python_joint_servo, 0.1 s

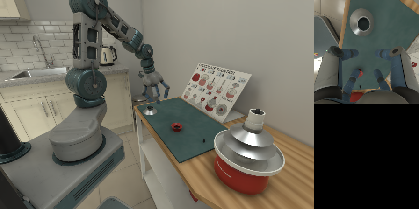R joints -35 46 8 127 10 33 44, 534 -24 139, 17 -19 -97, 46 -85 25, 65, tips 0 -42 157, 41 0 157, 0 42 157, -42 0 158. Torso joints 578. Base. Camera -130 -404 468, 78 45 -44, 49 -87 -3
arm.servo_j([-0.604, 0.795, 0.133, 2.210, 0.179, 0.582, 0.763])
arm.gripper.move(0.065)
arm.move_thumb(0.000, -0.042, 0.157)
arm.move_index(0.041, 0.000, 0.157)
arm.move_middle(0.000, 0.042, 0.157)
arm.move_ring(-0.042, 0.000, 0.158)
torso.move(0.578)
base.move(0.000, 0.000, 0.000)

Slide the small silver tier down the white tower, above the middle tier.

arm.servo_j([-0.571, 0.708, 0.285, 2.056, 0.075, 0.713, 0.803])
arm.move_thumb(0.000, -0.043, 0.157)
arm.move_index(0.042, 0.000, 0.157)
arm.move_ring(-0.042, 0.000, 0.157)
